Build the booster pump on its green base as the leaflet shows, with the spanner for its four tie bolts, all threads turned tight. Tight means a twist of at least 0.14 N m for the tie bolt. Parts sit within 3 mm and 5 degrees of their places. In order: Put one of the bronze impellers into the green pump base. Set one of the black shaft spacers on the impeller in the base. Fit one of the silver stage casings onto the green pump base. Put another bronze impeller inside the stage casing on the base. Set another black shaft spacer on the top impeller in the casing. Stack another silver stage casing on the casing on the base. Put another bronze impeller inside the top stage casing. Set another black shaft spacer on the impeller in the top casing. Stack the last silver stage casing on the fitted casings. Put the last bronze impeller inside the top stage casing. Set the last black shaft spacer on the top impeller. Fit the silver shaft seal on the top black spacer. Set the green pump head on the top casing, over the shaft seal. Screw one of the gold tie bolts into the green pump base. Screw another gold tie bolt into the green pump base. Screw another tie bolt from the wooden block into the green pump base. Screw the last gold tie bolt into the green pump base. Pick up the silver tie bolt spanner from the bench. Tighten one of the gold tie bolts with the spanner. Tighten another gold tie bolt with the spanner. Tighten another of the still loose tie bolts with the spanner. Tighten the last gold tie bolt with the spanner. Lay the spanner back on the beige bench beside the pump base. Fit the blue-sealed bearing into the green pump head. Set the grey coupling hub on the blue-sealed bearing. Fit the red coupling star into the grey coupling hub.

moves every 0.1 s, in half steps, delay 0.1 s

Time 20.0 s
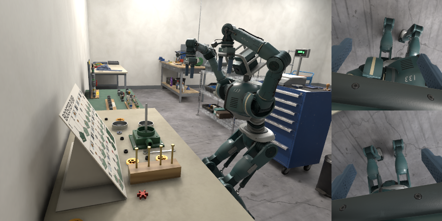C517 R542548614500600500482500598110e584508673 L584529548500600500482500598110e637511509

hold
R500496500 L500496500
R500488500e500488500 L500488500e500488500
R500476500e500474500 L500476500e500474500
R500464500e500462500 L500466500e500464500
R500456500e500460500 L500456500e498458501
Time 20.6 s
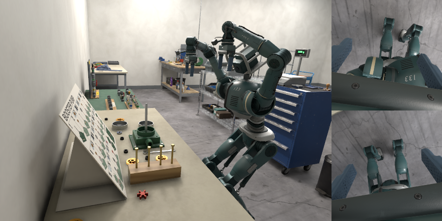C517 R542544614500600500482500598110e584506673 L584525548500600500482499598110e637508509

R500448500e499458498 L500448500e497456504
R500450500e499458498 L500450500e498456505
R500456500e500458500 L500456500e499458503
R500460500e500458500 L500460500e500458500
R500460500e500458500 L500460500e500458500
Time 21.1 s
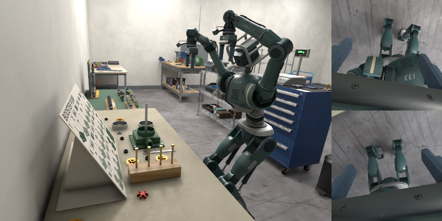C517 R542531614500600499482501598110e584494673 L584512548500600500482499598110e636496510

R500462500e500458500 L500462500e499460498
R500460500e500458500 L500460500e499460498
R500460500e500458500 L500458500e500458500
R500460500e500458500 L500458500e500458500
R500458500e500458500 L500458500e500458500
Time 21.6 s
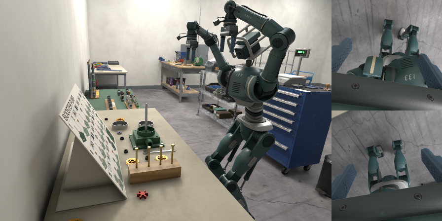C517 R542520614500600500482500598110e584483673 L584501548500600500482499598110e636485509

R500456500e500458500 L500458500e500458500
R500458500e500458500 L500460500e500458500
R500460500e500458500 L500460500e502458499
R500462500e500458500 L500460500e502458499
R500466500e499460503 L500466500e501460497
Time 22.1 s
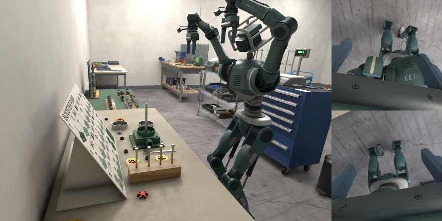C517 R542508614500600500482500598110e584472673 L584490548500600500482500598110e636474509

R500476500e500464504 L500476500e502468495
R500488500e499480503 L500488500e502482495
hold
hold
hold
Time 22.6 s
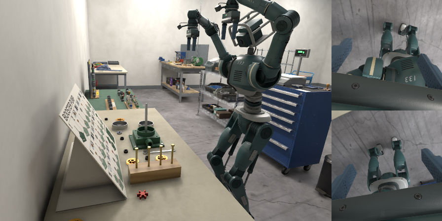C517 R542504614500600500482500598110e584464674 L584486548500600500482500598110e637467508

L500498500
hold
B503500502
B512499505
B523498510
B534497516
B543497520
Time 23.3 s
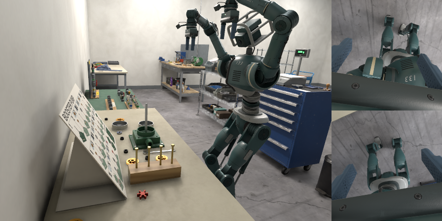C517 R538504612500600499481500598110e579465672 L581485546499600500480499598110e634467508

B551497524
R499500498 B557497527
B562496529
B565496530
B567496532
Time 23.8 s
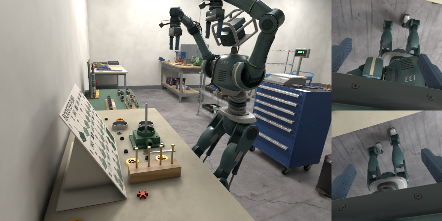C517 R510504598500600500472500596110e545465661 L559486536499600500471499596110e615467503

B568496532
B565496530
B561496528
B555497526
B548497523
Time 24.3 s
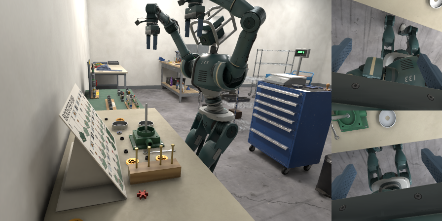C517 R476504577500600500461500592110e505465644 L532486521500600500460499592110e592467495

B540497519
B531498515
B521499510
B510499505
hold
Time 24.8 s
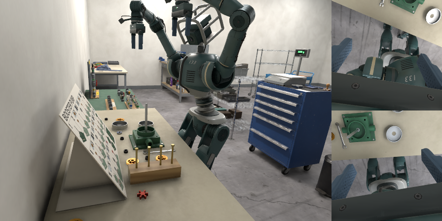C517 R459504563500600500455500589110e483465632 L518486511500600500454500589110e580467489

hold
hold
hold
hold
hold
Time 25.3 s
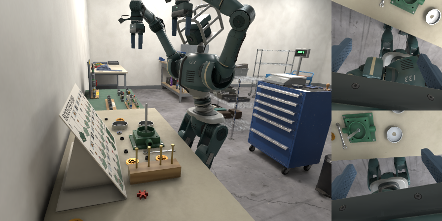C517 R459504563500600500455500589110e483465632 L519486511499600500454499589110e580467489

hold
R496516504499506503464e488506512 L496518496499498503464e499510485
R489538510498512505500e477514525 L489538487497496504500e497524466
R482562518498518510500e466524539 L485564478495494507500e492542448
R477582525497524513500e460530546 L480584472494490510500e491554437
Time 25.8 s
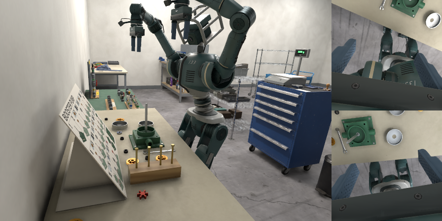C517 R457510564497600499460500592096e480466634 L517491509497600499452500588094e580469485

R474592529495528513500e465530546 L476594469492488511500e499552445
R472598529496530515500e476526541 L475600468492488511500e508544458
R471600532497532517500e472530534 L475602468493488512500e513540467
R471600532497532517500 L475602468493490512500e505546464
R473598531498530514500e476528519 L474600466492490511500e497552462
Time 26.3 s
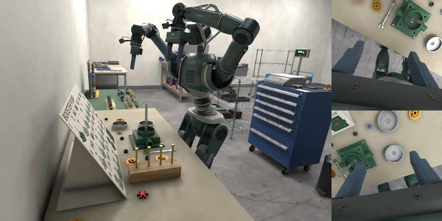C517 R451536572483599499486499599074e471474645 L511518501488599491443501582074e580482472

R471600532499532516500e470532511 L476602465492488511500e497548468
R471600532501532515500e464538504 L478602469493488512500
R472598534501530515500e456552502 L481602471491488513500
R473600536502532517500e454560498 L485604474490488512500
R473600536504532516500e454568492 L488606477490488512500
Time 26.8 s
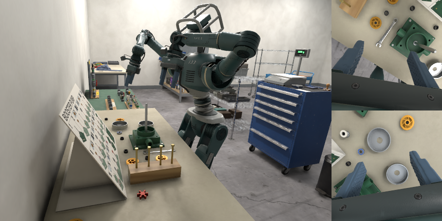C517 R443563581470595505515499599074e462484648 L505546492479596481434501575074e580494464

R474598533504530516500e454576489 L492606479490488512500e488544479
R474598533505530515500e456580488 L497606481489488510500e480554477
R475598535505532515500e463580483 L502604486489488510500e475562477
R475600535506532517500e467584483 L505606488487488511500e473566478
R476600537508530516500e472582480 L505606488487488511500e471568483
